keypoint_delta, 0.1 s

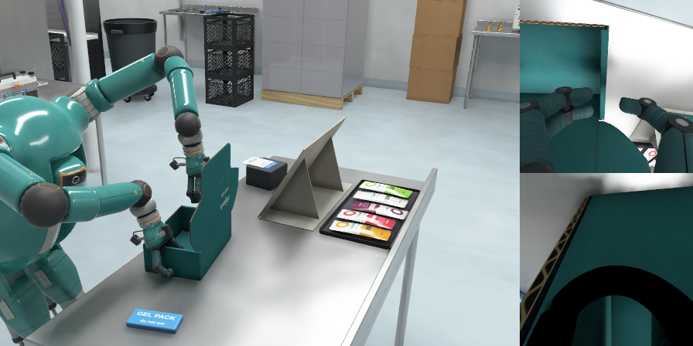R -220 789 1243, 39 91 -17, 31 5 95, 6, tips 0 -14 128, 12 9 129, -12 9 129. L -156 679 1476, 18 98 -1, 28 -5 96, 30, tips 0 24 129, 12 -23 131, -12 -23 130. Base. Camera 797, 0 37 93, 100 -1 0

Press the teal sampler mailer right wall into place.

R498514499503497493505498502t500499499i500502500m500502500 L501500499500500496502499505t500500501i500500500m500500500 B500500500
